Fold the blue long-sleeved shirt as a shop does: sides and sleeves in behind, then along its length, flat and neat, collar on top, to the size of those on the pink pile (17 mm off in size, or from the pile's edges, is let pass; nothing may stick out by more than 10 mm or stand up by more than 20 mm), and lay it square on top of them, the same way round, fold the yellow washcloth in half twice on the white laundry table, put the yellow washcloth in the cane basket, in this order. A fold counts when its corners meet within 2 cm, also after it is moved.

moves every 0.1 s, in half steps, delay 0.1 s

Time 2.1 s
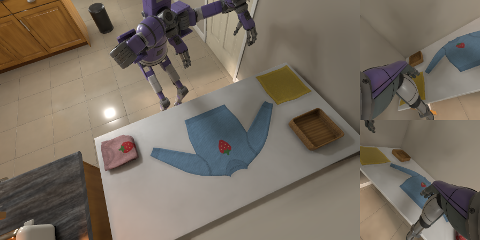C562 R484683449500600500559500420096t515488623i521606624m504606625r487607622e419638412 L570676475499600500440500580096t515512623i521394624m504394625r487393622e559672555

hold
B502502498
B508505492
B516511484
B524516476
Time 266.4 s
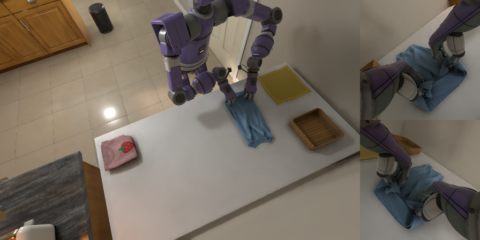C562 R558753422509599505551500414002t515542622i519559625m505559623r487556622e474709404 L584753429490600499496500600000t517457622i526444624m504442623r487445622e620676515

Ri500479491r500498499 Lt503471484m500508497r500502500
Rm500491497 Li493519492
Rt504530484 L501508504
Rr500499500 Lt503471484
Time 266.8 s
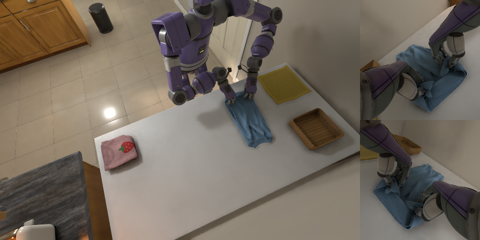C562 R558753422509599505551500414001t516542622i524557625m504559624r487555621e474709404 L584753429490599499496501600000t515457622i522443625m504442623r487446622e620676515

L502506503i497521491m501508497
hold
Lm501509497r500501500
Lt505470484m500509497
Li498522490
hold
R497502500500500500500 L504502502500498500500t505469483m501509496r500501500
R498494497 L504496502
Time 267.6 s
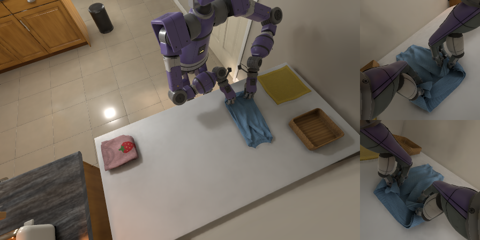C562 R557753422509599505551499414000t515543622i524557625m504559624r487554622e474709404 L584753429490599499496501600000t515457622i521443626m504443624r487447622e620676516

R499488496497502500500m500490496r500499500 L504488499
R501482494 L505482496499500498500r500501500
R501478494497500500500 L504478495496500498500m500510496
R500476493497500500500t505529484 L502476493
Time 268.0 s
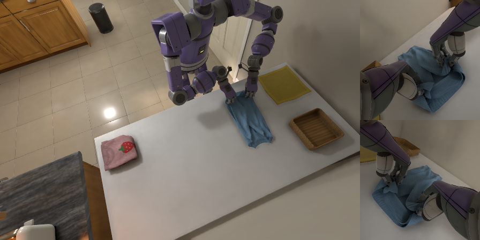C562 R557749421509600503551498414000t514543622i524556624m504559624r487554622e474709404 L585749428491600497496502600000t515457622i521443626m504443624r487448622e620674516

R500476493496500498500 L504476495497500500500
R501476494 L504476495497498500500i498523490
R501478494497500500500t506529484m501489496 L504478495497498500500
R501478494497500500500 L504480495497500500500
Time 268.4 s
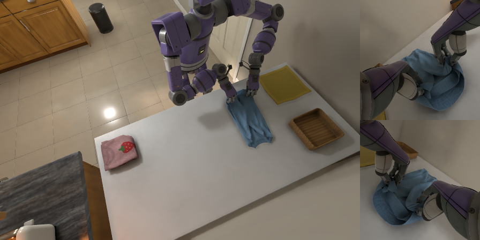C562 R557744419510599501551495414000t514544622i524556624m504560625r487554622e475708403 L585744427491599495495505600000t515457622i523443626m503443624r487448622e621672517

R501482494497500500500i496481492e506494491 L502484496497500500500i496523489r501501500
R500488497e506494491 L500486497497500500500t505469482
R500494500t506529484r500499500
R500498500t506529484i492487494m501488495 L500498500
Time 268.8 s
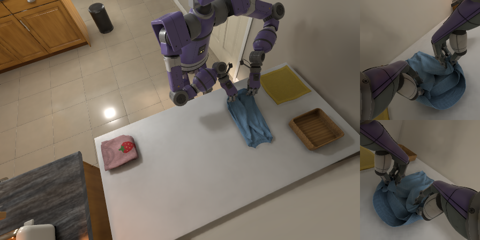C562 R558741418511599499551494414000t514544622i528551623m504560625r487553622e476708401 L586741426491599493495506600000t514456622i522443626m503443624r488449622e621671518

hold
Rr500499500
Rt507529484i494484493m501487495
Ri494484492
Rr500499500
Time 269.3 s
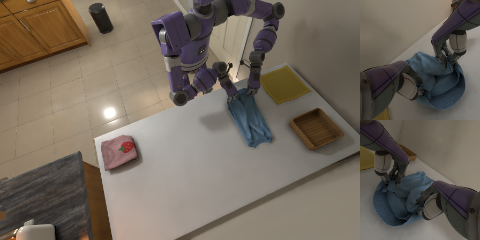C562 R558741418511599499551494414000t512545622i525553625m504561626r487552622e476708401 L586741426491599493495506600000t514456622i522443626m503443624r488449622e621671518

Rt507529483i495483491m500486494
Ri493484492m500486494
hold
Ri497482491
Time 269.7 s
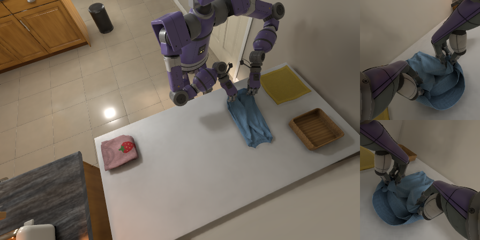C562 R558741418511599499551494414000t512545622i525552624m503561626r487551622e476708401 L586741426491599493495506600000t514456622i522444626m503443624r488449622e621671518

Ri494484492
hold
Ri497482491
Rt508529484i493487494
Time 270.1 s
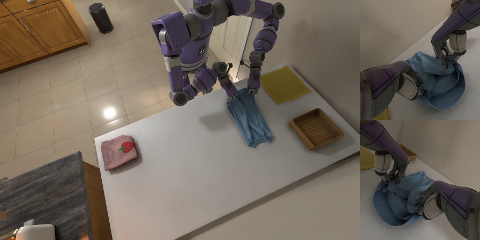C562 R558741418511599499551494414000t511546621i526550624m503561626r487551622e476708401 L586741426491599493495506600000t514456622i522443626m503443624r488449622e621671518

Ri494487493
Ri497484491
Ri496485492
hold
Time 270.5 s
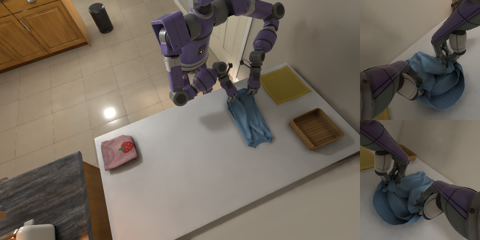C562 R558741418511599499551494414000t509547621i523551624m503562627r487551622e476708401 L586741426491599493495506600000t514456622i522443626m503443624r488449622e621671518

hold
Ri500482491
hold
Rm502483492
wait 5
